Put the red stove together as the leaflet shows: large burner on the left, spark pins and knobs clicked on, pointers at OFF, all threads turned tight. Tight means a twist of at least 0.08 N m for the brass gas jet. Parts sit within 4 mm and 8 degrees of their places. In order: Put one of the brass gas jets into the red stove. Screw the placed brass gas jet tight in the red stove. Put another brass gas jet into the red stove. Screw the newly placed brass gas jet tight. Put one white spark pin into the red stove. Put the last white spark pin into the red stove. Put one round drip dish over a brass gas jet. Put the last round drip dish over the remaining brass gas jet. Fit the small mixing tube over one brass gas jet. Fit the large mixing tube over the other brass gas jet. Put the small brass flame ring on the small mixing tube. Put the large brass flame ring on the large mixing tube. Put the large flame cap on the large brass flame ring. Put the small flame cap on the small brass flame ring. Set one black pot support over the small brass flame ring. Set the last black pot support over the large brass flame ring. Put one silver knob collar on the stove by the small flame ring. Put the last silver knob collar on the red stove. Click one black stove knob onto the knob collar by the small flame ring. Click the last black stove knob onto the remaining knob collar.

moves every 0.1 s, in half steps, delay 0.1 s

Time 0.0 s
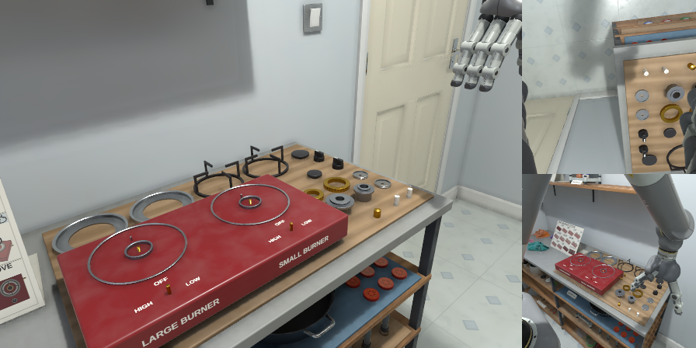C526 R621537434500600500411500455152t500408676i530590678m500590678r470590678e643408359

hold
R500492500
R500482500
R507470495
R518462486
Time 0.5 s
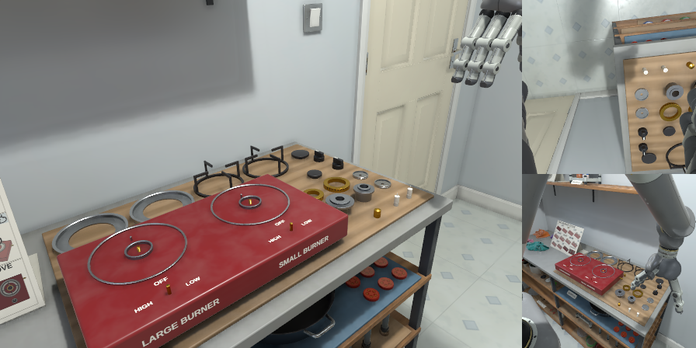C526 R622533434500600500411500455152t500408676i530590678m500590678r470590678e644407356

R536466473
R552478461
R557490458
R553498462
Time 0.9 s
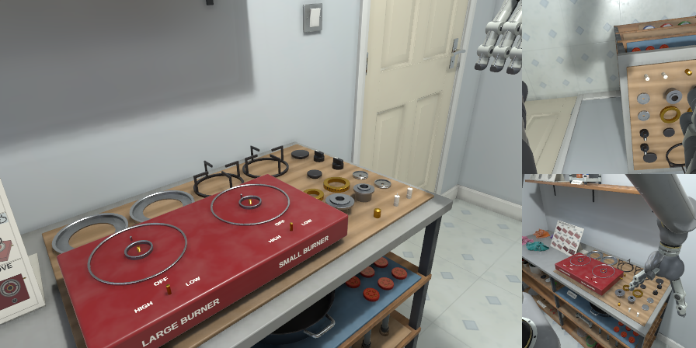C526 R632528426500600501411500455152t500408676i530590678m500590678r470590678e646403346

R541502470
R531504477
R522504485
R512504490
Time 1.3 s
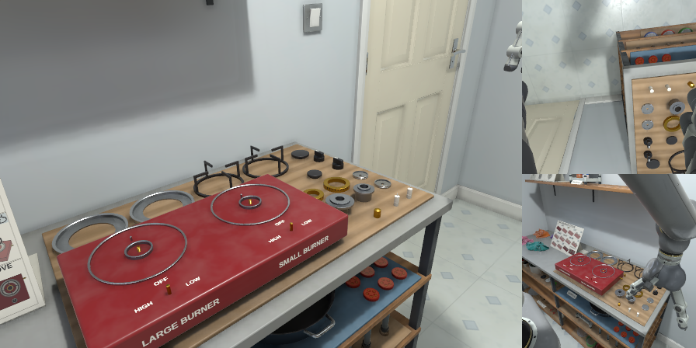C526 R639529421500600500411500455152t500408676i530590678m500590678r470590678e648401341

R506502497
hold
R500500500
hold
hold
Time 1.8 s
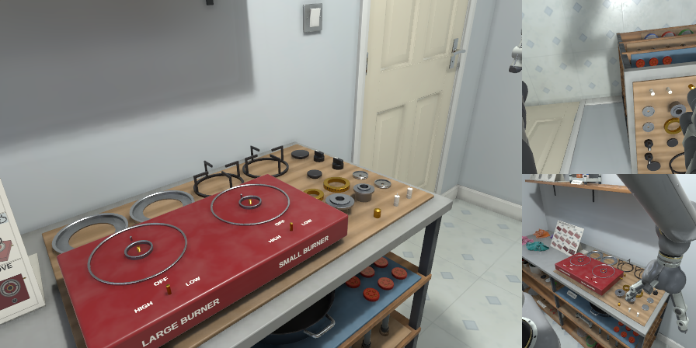C526 R640529421500600500411500455152t500408676i530590678m500590678r470590678e648401341

B500500502
B500500508
B500500517
B500500526
B500500534
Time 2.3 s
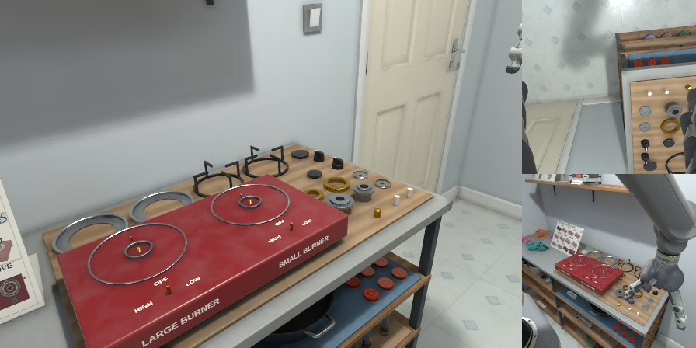C526 R636529420500600500413500452152t500408676i530590678m500590678r470590678e646401341

R499500499 B500500541
B500500547
B500500554
B500500560
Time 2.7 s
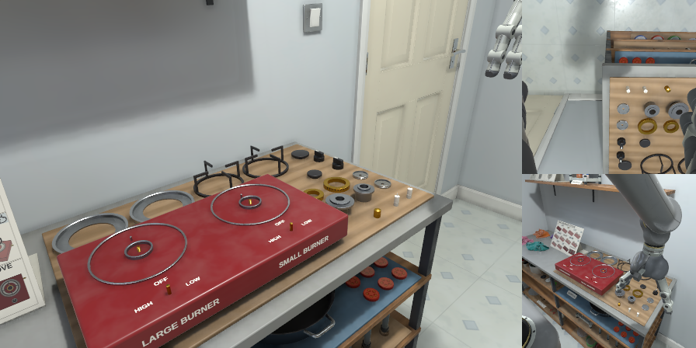C526 R620529416500600500420500440152t500408676i530590678m500590678r470590678e640401339

B500500565
R497500499 B500500570
B500500574
B500500576
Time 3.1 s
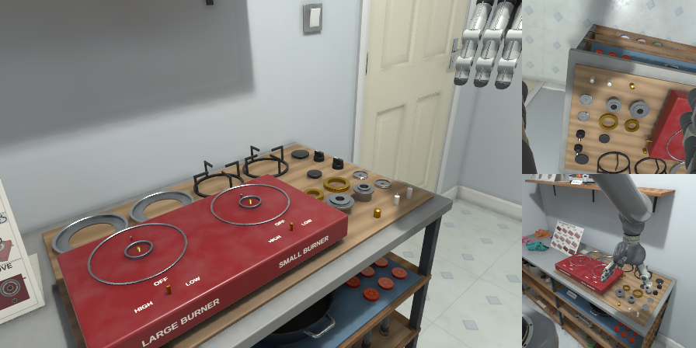C526 R597529407500600500434500425152t500408676i530590678m500590678r470590678e632401335

B500500578
B500500580
B500500581
B500500580
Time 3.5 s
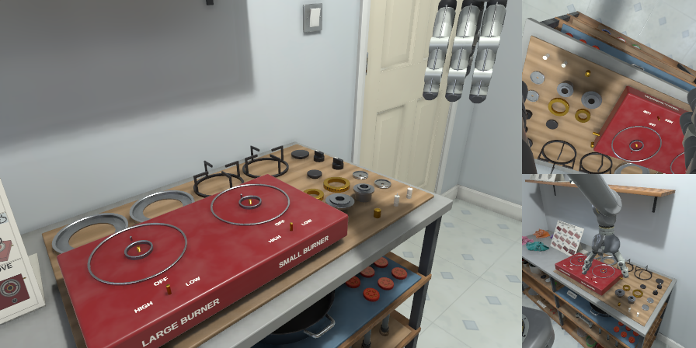C526 R573529390500600500454500411152t500408676i530590678m500590678r470590678e625401329

B500500579
B500500577
B500500574
B500500570
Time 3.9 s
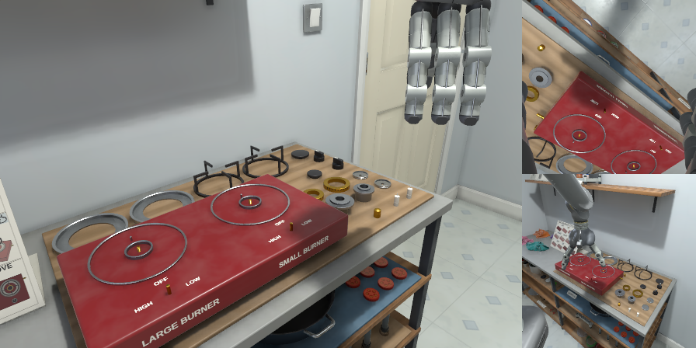C526 R554529367500600500477500403152t500408676i530590678m500590678r470590678e619401321

B500500565
B500500560
R502500502 B500500554
B500500548
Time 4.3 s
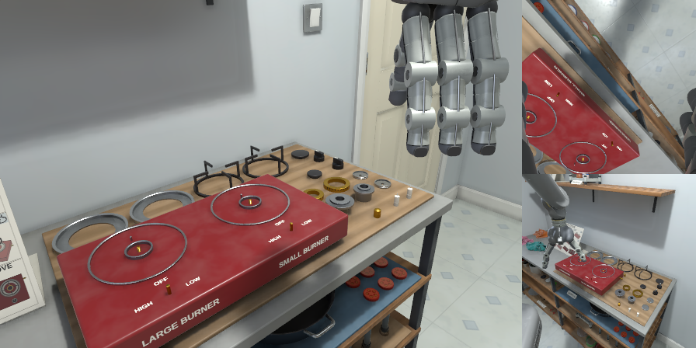C526 R543529347500600500497500400152t500408676i530590678m500590678r470590678e616401314

B500500541
B500500533
B500500525
B500500517
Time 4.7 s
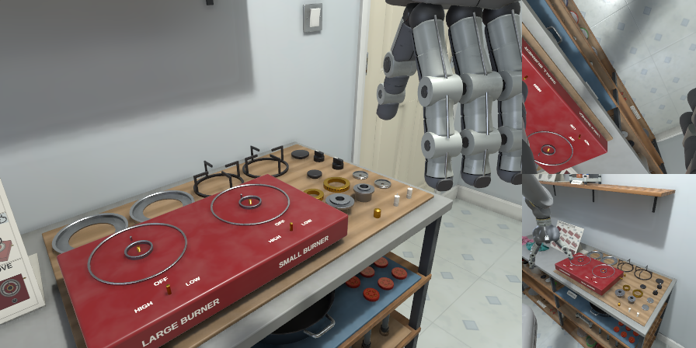C526 R538529333500600500508500400152t500408676i530590678m500590678r470590678e615401310

R501500503 B500500509
B503500503
B511500500
B523500499
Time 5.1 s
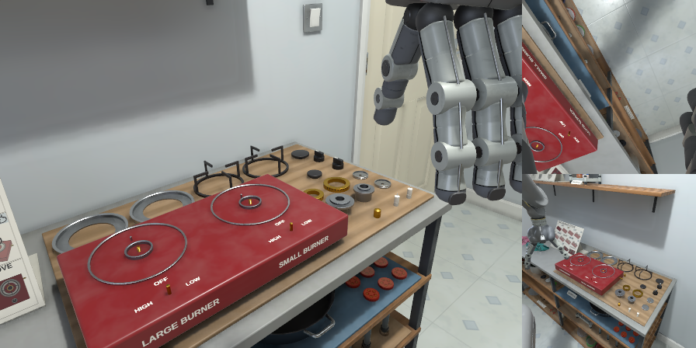C526 R537529331500600500511500401152t500408676i530590678m500590678r470590678e613401309

B535500499
R494502500 B545500499
B553500499
B558500500
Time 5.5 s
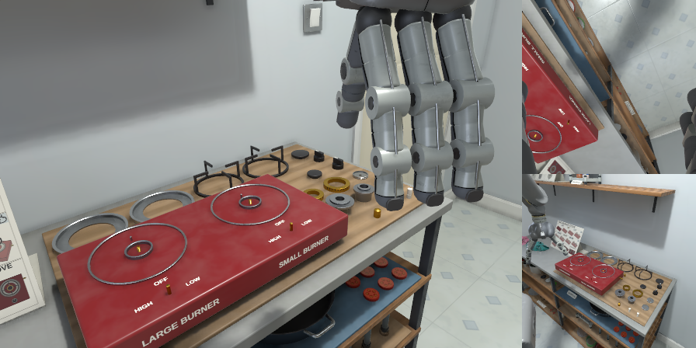C526 R520529329500600500511500401152t500408676i530590678m500590678r470590678e594401307

B562500500
B563500500
B561500500
B558500500
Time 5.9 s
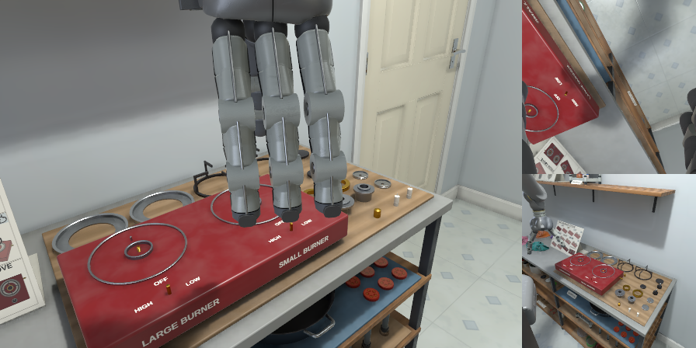C526 R493529326500600500511500401152t500408676i530590678m500590678r470590678e566401305

B552500500
B543500500
B532500500
B522500500
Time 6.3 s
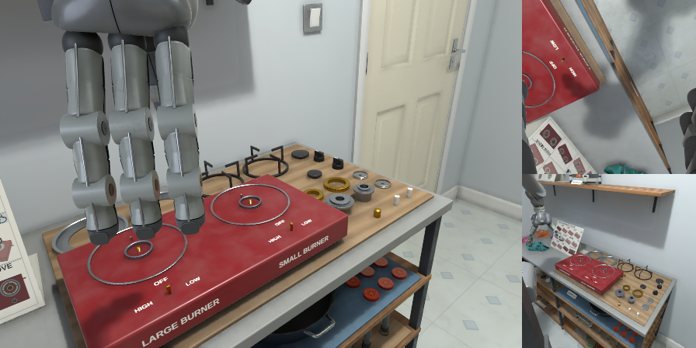C526 R471529324500600500511500401152t500408676i530590678m500590678r470590678e547401303

B510500499
B503500495
B501500487
B504500477
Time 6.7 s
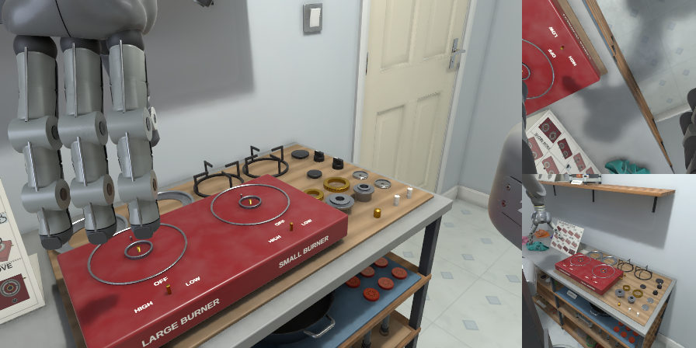C526 R468529324500600500510500400152t500408676i530590678m500590678r470590678e544401303

B506500466
B508500456
R501500503 B509499447
B511499440
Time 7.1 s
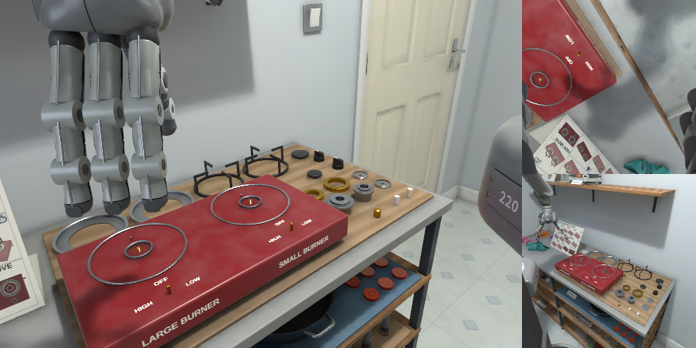C526 R469529337500600500498500400152t500408676i530590678m500590678r470590678e542401308

B512499435
B513499430
B513499426
R502500502 B514499423
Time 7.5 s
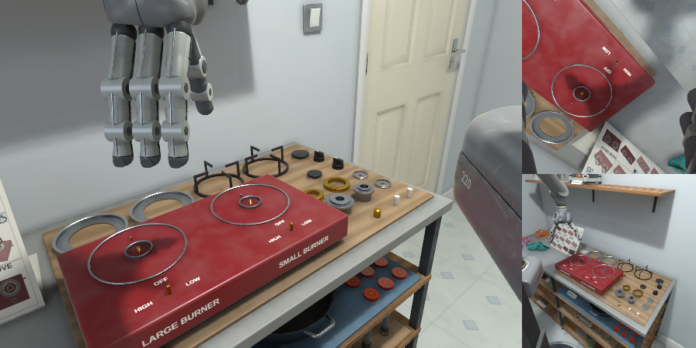C526 R475529361500600500477500403152t500408676i530590678m500590678r470590678e541401316

B514499422
B514499423
B513499426
B513499430
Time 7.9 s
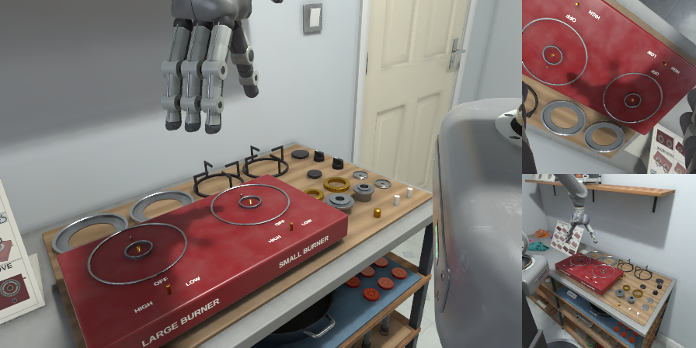C526 R488529385500600500455500411152t500408676i530590678m500590678r470590678e541401326

B512499435
B511499441
B509499449
B507499457
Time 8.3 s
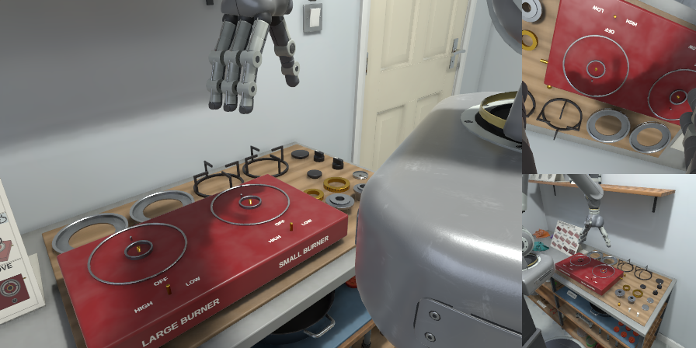C526 R502529402500600500438500421152t500408676i530590678m500590678r470590678e543401333

R499498498 B506499467
B504499477
R497500499 B502499488
hold
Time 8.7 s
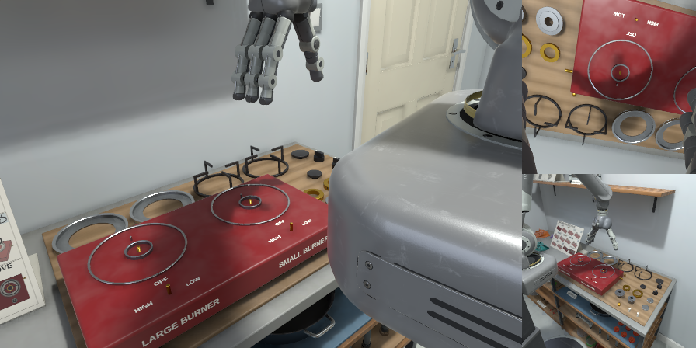C526 R510529409500600500431500427152t500408676i530590678m500590678r470590678e544401336

R499500498
hold
hold
hold
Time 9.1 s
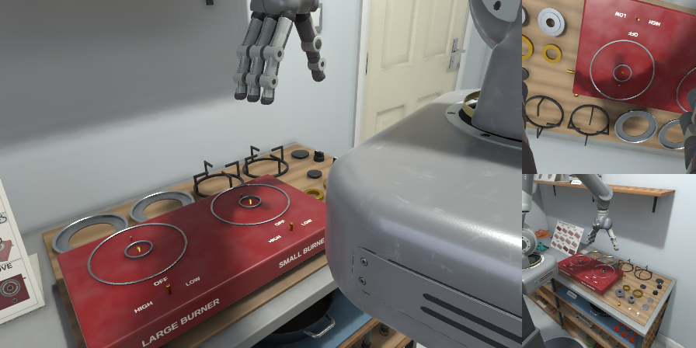C526 R510529408500600500431500427152t500408676i530590678m500590678r470590678e544401336

R500502500 B500500500
R500512500e500512500
R500524500e500526500
R500536500e500536500
R500546500e499540503
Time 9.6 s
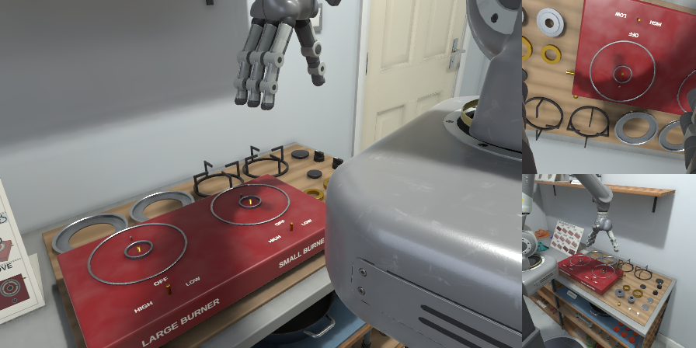C526 R510533408500600500431500427152t500408676i530590678m500590678r470590678e544406337

R500550500e498542505
R500542500e500540500
R500540500e500540500
R502540499e500540500
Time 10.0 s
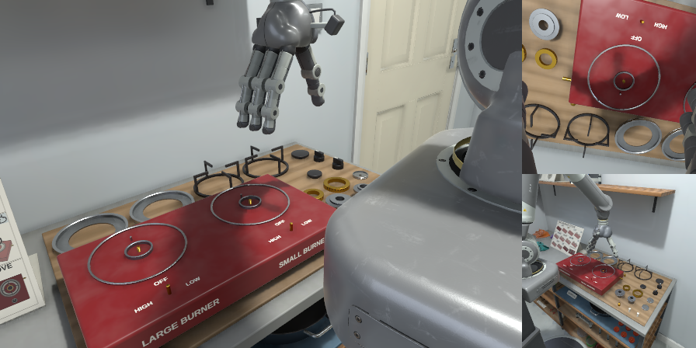C526 R510543409500600500431500428152t500408676i530590678m500590678r470590678e544415337

R500540500e500540500
R500538500e502540499
R500538500e501540497
R500538500e499540498
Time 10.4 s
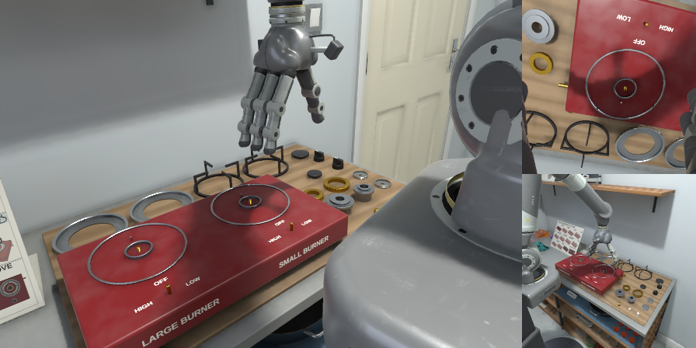C526 R510552408500600500431500428152t500408676i530590678m500590678r470590678e544424337

R500540500e500540500
R500540500e500540500
R500536500e501540497
R500526500e502538492
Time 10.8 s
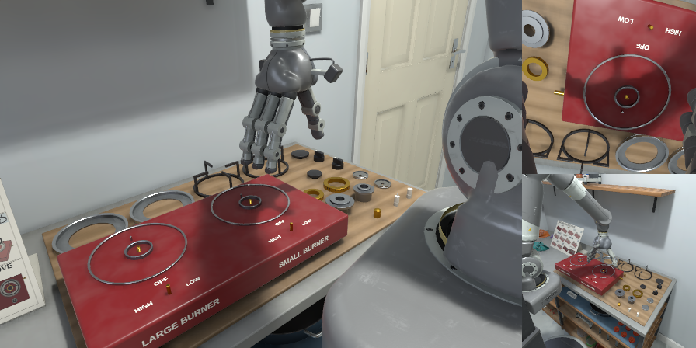C526 R510561408500600500431500427152t500408676i530590678m500590678r470590678e544433337

R500514500e502522492
hold
R500500500
hold
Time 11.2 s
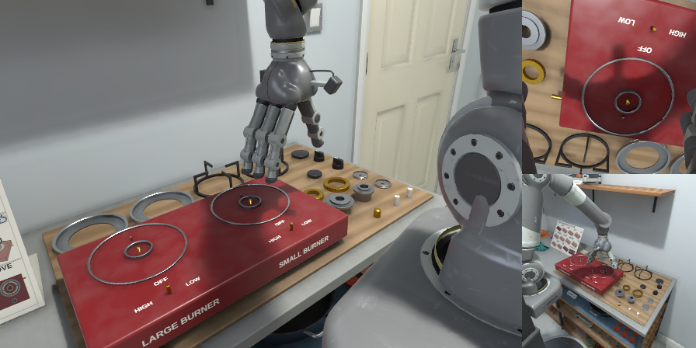C526 R510564408500600500431500427152t500408676i530590678m500590678r470590678e544436336

hold
Rr500501500
Ri500507497r500507497
Ri500517491r500517491
Ri500523487r500524487
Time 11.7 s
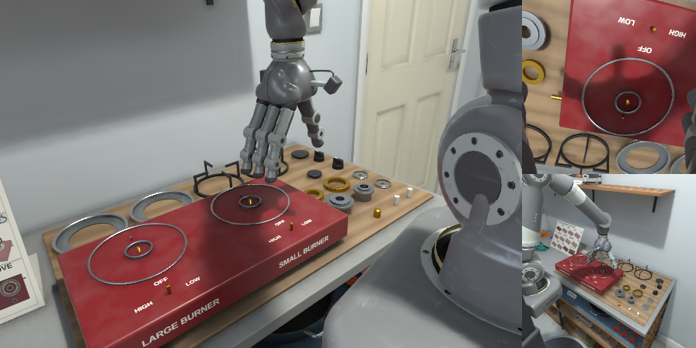C526 R510564408500600500431500427152t500408676i530596676m500590678r470596676e544436336

Ri500523486r500522487
Ri500516489r500518488
Ri500512491
Ri500508493r500506495
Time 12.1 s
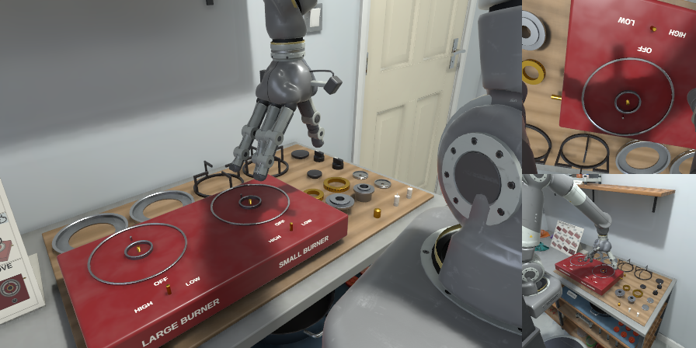C526 R510564408500600500431500427152t500407676i530619661m500590678r470620661e544436336

Rr500505496
R503502501
R514506504500498500500
R527514508500494500500
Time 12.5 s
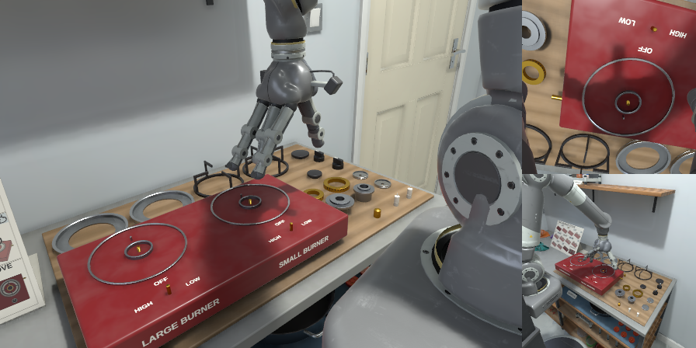C526 R511564409500600500432500427152t500407676i530624657m500590678r470623658e544436336

R543522513500490500500
R560530518500488500500t500505500m500495500
R578538522500484500500t500512500m500488500
R591544526500480500500
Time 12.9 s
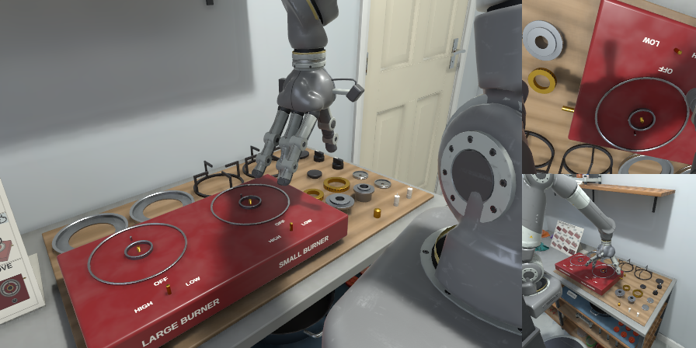C526 R524571413500600500439500421149t500412677i530624657m500585679r470623658e546438341

R595548529500480500500t500510499m500490499
R594548527500480500500t500508499m500490499
R588548525502482499500t500507500m500489500
R584546525502482499500t500507500m500488500
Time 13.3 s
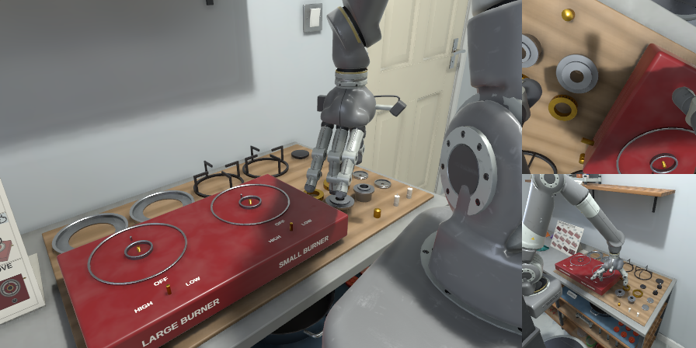C526 R545582419500600499452499412124t500424676i530624657m500571678r470623658e552441351

R573542522502484499500t500507500m500487500
R560538518502488499500t500507500m500488500e535520536
R542532511502490499500t500507500m500488500e537518528
R530526509500492500500t500508499m500488500e532516521
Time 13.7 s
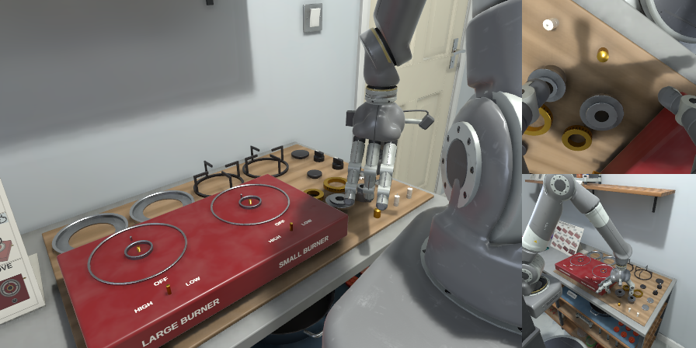C526 R559591423500600500462500407102t500431676i530624657m500557678r470623658e560446359

R517518507t500509499m500488500e522512515
R507510501502498499500t500510500m500488500e513506507
R502504499t500510500m500488500e505502502
Rt500510500m500488500e501502502
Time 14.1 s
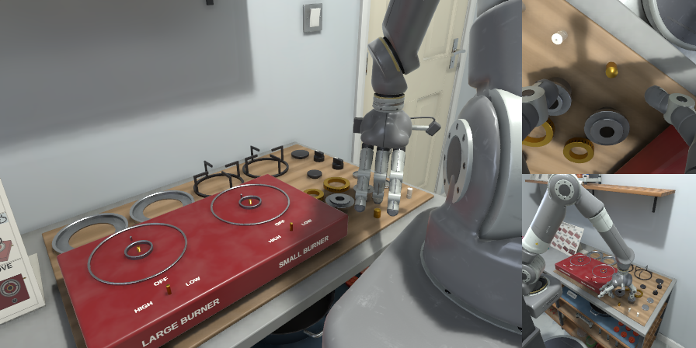C526 R561593423500600500464500407079t500441676i530624657m500543678r470623658e563447361

R498500501t500510500m500488500
Rt500510500m500488500
Rt500512500m500489500
Rt500512500m500495500
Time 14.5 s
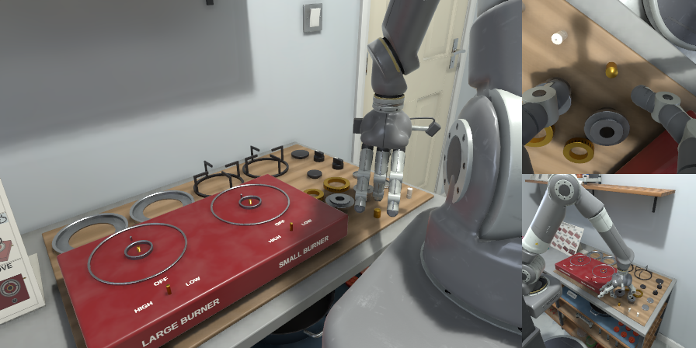C526 R561593424500600500464500407054t500452676i530624657m500529678r470623658e563447361

Rt500512500m500496500
Rt500512500m500498500
Rt500512500
Rt500508500
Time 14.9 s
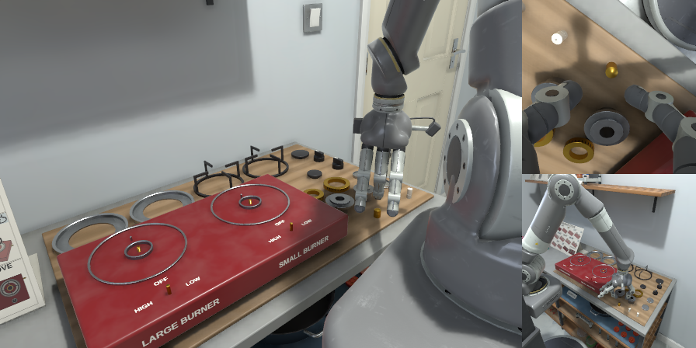C526 R561593424500600500464500407037t500465676i530624657m500525678r470623658e563447361

Rt500508498i500499502m500486496r500500499
Rt500503500i500500501m500499500r500502498
Rt500507498i500498502m500490497r500501499
Rt500517495i500494505m500481492r500499500
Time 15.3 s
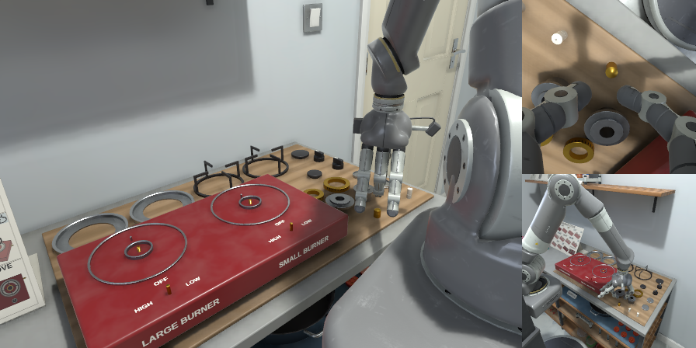C526 R561593424500600500464500407025t500472675i530625657m500519677r470621660e563447361

Rt500502500i500500499m500505501r500505496
Ri500503497
Rt500493503i500507494r500503497
R500502500r500504496
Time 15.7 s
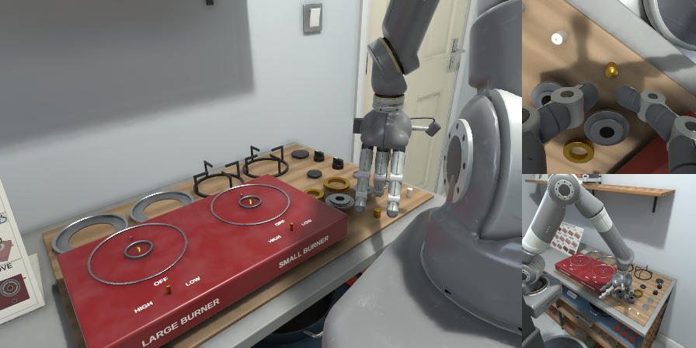C526 R561593424500600500464500407023t500475675i530619662m500522677r470622659e563447361

R501510497i500503497
R500522496i500504496r500503497e512510514
R499538494r500503497e517518523
R499548494i500503497e512524530
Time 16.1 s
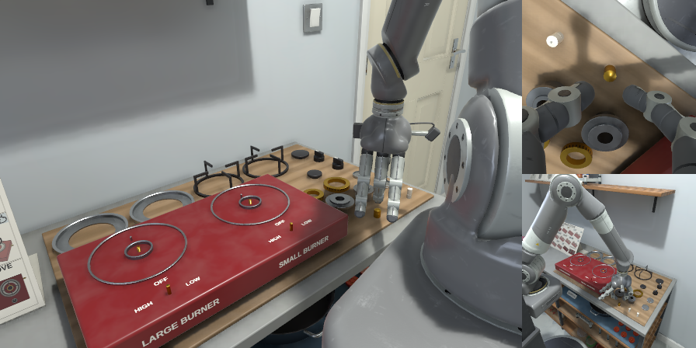C526 R561598423500600500464500407027t500474676i530620661m500524678r470619662e565449364

R497544495i500503497r500503497e506522528
R498532496t500503500i500504496m500498500r500506495
R500520500t500503499i500504496m500495499r500505495
R500512500t500502500i500505495m500498500r500506494
